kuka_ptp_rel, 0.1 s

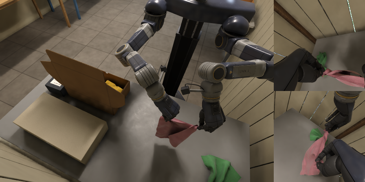R joints 4 83 -52 52 84 -87 -41, 574 47 1041, 0 -1 -100, 10 99 -1, 0, tips 10 44 122, 17 53 124, 6 45 62, -10 43 56, -22 42 51. L joints 33 105 -85 85 67 -96 88, 577 193 1060, 0 0 -100, -78 -62 0, 0, tips 12 -45 123, 21 -49 125, 1 -50 127, -13 -47 122, -28 -49 109. Torso joints 548. Base. Camera 918 31 1642, -55 -21 -81, -40 91 4

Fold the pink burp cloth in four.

R: PTP_REL {A1 0.31, A2 -0.28, A3 -0.16, A4 1.24, A5 -0.68, A6 0.46, A7 2.00}
L: PTP_REL {A1 -2.11, A2 -0.08, A3 -0.75, A4 -2.13, A5 -0.42, A6 -2.16, A7 2.89}
